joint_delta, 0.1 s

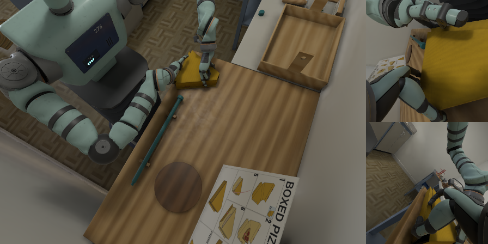R joints 78 21 -82 108 66 -40 18, 303 178 847, 5 27 -96, -18 95 26, 69, tips 19 15 90, 14 63 90, 4 129 85. L joints 29 83 -37 128 84 -41 -26, 423 246 845, 39 8 -92, -19 98 0, 57, tips 13 10 102, 13 -83 105, 6 -36 62. Torso joints 207. Base. Camera 661 -183 1548, -27 25 -93, 80 59 -8

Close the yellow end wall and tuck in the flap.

R489524483484537635337499t494500500i500499501m500500500 L492496498495497511487485t503496500i501510502m500499499 B500500500
